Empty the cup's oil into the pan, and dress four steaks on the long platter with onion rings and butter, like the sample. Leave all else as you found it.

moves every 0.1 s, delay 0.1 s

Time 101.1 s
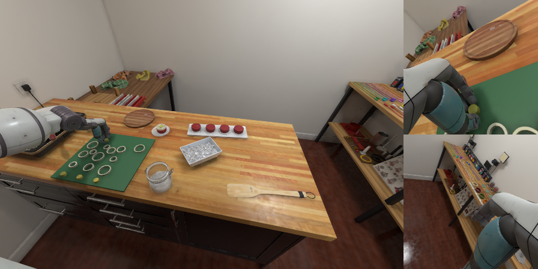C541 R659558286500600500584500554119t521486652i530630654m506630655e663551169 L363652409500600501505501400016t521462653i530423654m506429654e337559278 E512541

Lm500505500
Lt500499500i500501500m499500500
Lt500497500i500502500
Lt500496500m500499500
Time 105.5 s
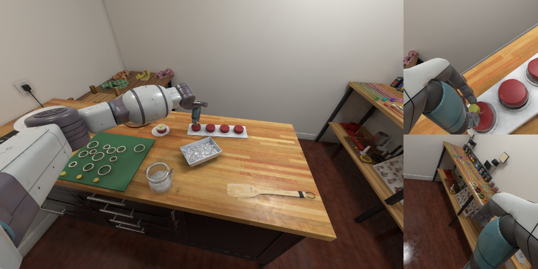C541 R659558286500600500584500554119t521486652i530630654m506630655e663551169 L490641436500600500480500402011t522459653i530423655m506434654e397576335 E512541

L499512497
L500509499
hold
hold
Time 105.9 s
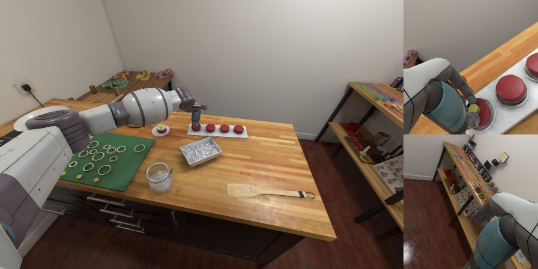C541 R659558286500600500584500554119t521486652i530630654m506630655e663551169 L490645435500600500480500402011t522459653i530423655m506434654e397577334 E512541

hold
hold
hold
L500502499
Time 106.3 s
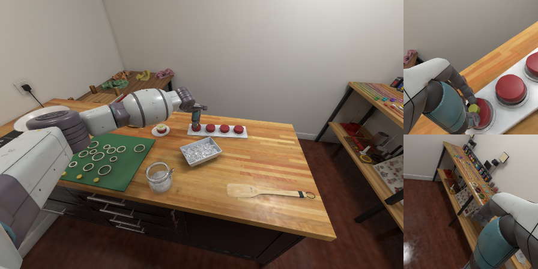C541 R659558286500600500584500554119t521486652i530630654m506630655e663551169 L490645435500600500480500402011t522460653i530423655m506434654e397577334 E512541

hold
Lt500497499
hold
hold
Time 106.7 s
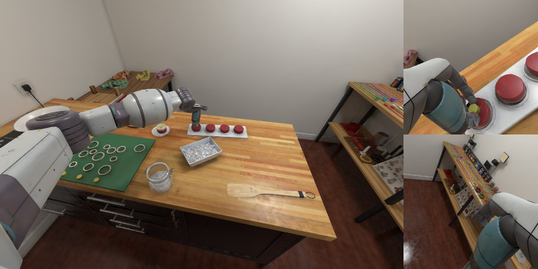C541 R659558286500600500584500554119t521486652i530630654m506630655e663551169 L490645435500600500480500402011t522459653i530423655m506434654e397578334 E512541

Lt500498500i500501500
L499501500t501500500i500499500
Lm500499500
Lt500501500i500499500
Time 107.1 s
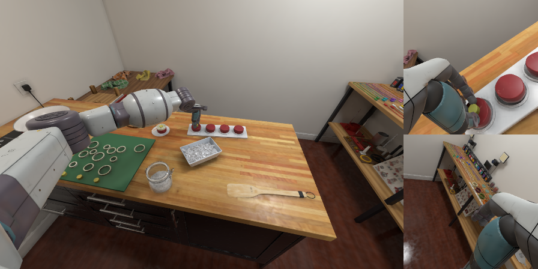C541 R659558286500600500584500554119t521486652i530630654m506630655e663551169 L490645435500600500480500402011t521460653i530423655m506434654e397577334 E512541

Lt500501500i500499500m500498500
L500501501t500502500i500498500m500498500
Lt500506500i500494500m500494500
Lt500511500i500489500m500487501
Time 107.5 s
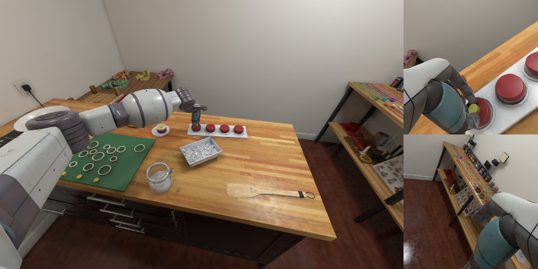C541 R659558286500600500584500554119t521486652i530630654m506630655e663551169 L490645435500600500480500402014t522461653i530422654m506433654e397577334 E512541

Lt500514500i500486500m500485501
Lt500509500i500488500m500487501
Lt500501500i499491500
Lt500496500i500501500m500495500
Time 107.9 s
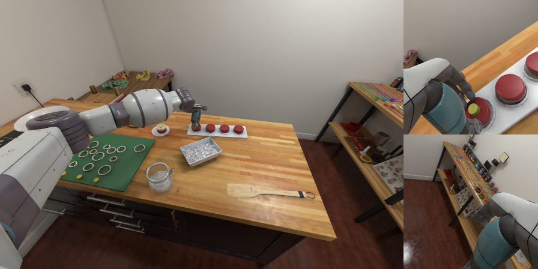C541 R659558286500600500584500554119t521486652i530630654m506630655e663551169 L490645435500600500480500402041t522474653i530408654m506418654e397577334 E512541

Li500506500
L500500500i500507500m500497500
Li500505500m500498501
Li500503500
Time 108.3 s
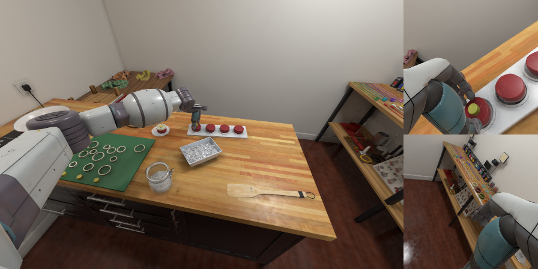C541 R659558286500600500584500554119t521486652i530630654m506630655e663551169 L490645435500600500480500402038t522470653i530411654m506413654e397577334 E512541

L500494500i500503500
L499484499
L490475496i500501500m500501500
L475474489500499500500
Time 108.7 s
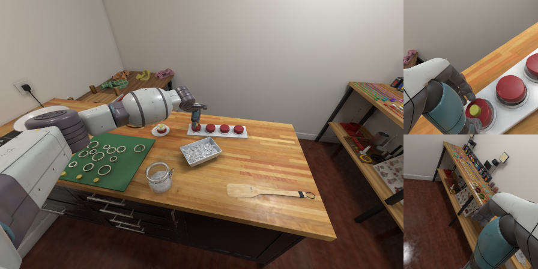C541 R659558286500600500584500554119t521486652i530630654m506630655e663551169 L490642435500600500480500402036t522470653i530415654m506412655e397576334 E512541

L461481482500497500500i500499500e462487483
L451490477499497500500e456489477
L447497476499497500500e455492473
L446501475499497500500e455494470
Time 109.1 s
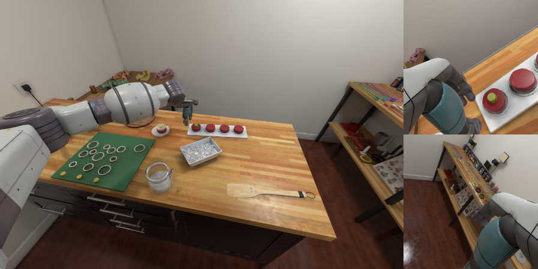C541 R659558286500600500584500554119t521486652i530630654m506630655e663551169 L473634427500600500484500401036t522470653i530414654m506413655e379571325 E512541

L447501476499496500500e457493468
L447501475499496500500e459492467
L447500476500497500500e461491465
L447501475499497500500e463490464
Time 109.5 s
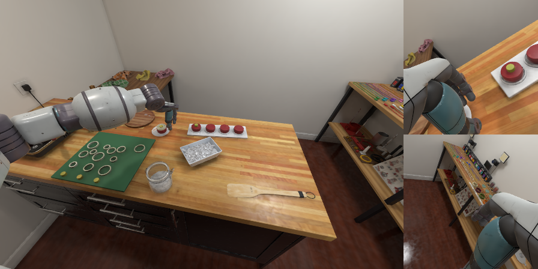C541 R659558286500600500584500554119t521486652i530630654m506630655e663551169 L455634418500600500488500401036t522470653i530414654m506413655e365569315 E512541

L447500476499496500500e465489463
L447500475499496500500e467488463
L447501475499497500500
L447499476500497500500
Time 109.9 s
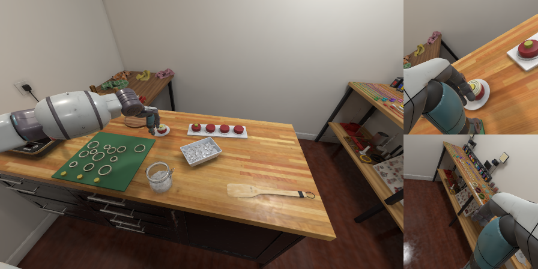C541 R659558286500600500584500554119t521486652i530630654m506630655e663551169 L433635408500600500493500400036t522470653i530414654m506413655e351565300 E512541

L447499476500497500500
L447500475499496500500
L447500475499496500500
L447500476500496500500
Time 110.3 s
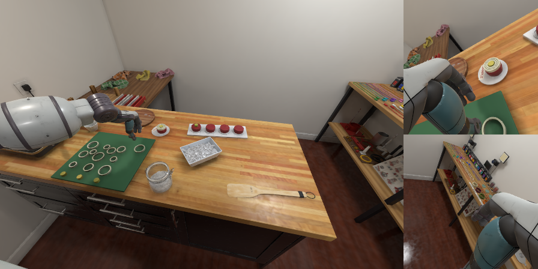C541 R659558286500600500584500554119t521486652i530630654m506630655e663551169 L412634398500600500498500400036t522470653i530414654m506413655e339559283 E512541

L447500476500497500500
L447500475500497500500
L446500475499497500500
L447500475499496500500
